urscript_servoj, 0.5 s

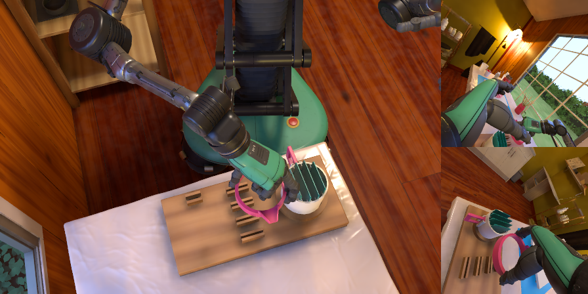R joints 70 30 -54 91 69 -71 -32, 580 -36 914, 24 -8 -97, 24 97 -2, 91, tips 15 -5 125, 24 102 125, 6 101 125, -10 42 56, -22 41 51. L joints 11 21 31 142 74 -66 59, 439 216 1142, 35 -93 -13, -93 -33 -17, 96, tips 15 12 123, 21 -106 124, 4 -106 125, -13 -107 122, -28 -104 102. Torso joints 215. Camera 880 -88 1716, -44 -3 -90, 0 100 -3
servoj([1.2166, 0.5215, -0.9449, 1.5909, 1.2079, -1.2324, -0.5620]) # right
rq_move(14) # right
set_thumb([0.015, -0.005, 0.125]) # right
set_index([0.024, 0.102, 0.125]) # right
set_middle([0.006, 0.101, 0.125]) # right
set_ring([-0.010, 0.042, 0.056]) # right
set_little([-0.022, 0.041, 0.051]) # right
servoj([0.1945, 0.3666, 0.5461, 2.4713, 1.2895, -1.1528, 1.0337]) # left
rq_move(0) # left
set_thumb([0.015, 0.012, 0.123]) # left
set_index([0.021, -0.106, 0.124]) # left
set_middle([0.004, -0.106, 0.125]) # left
set_ring([-0.013, -0.107, 0.122]) # left
set_little([-0.028, -0.104, 0.102]) # left
set_torso([0.215])

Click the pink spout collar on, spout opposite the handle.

servoj([1.2384, 0.3564, -1.0394, 1.5971, 1.0697, -1.2194, -0.3755]) # right
rq_move(53) # right
set_thumb([0.017, 0.032, 0.126]) # right
set_index([0.023, 0.082, 0.128]) # right
set_middle([0.006, 0.081, 0.124]) # right
set_little([-0.021, 0.041, 0.051]) # right
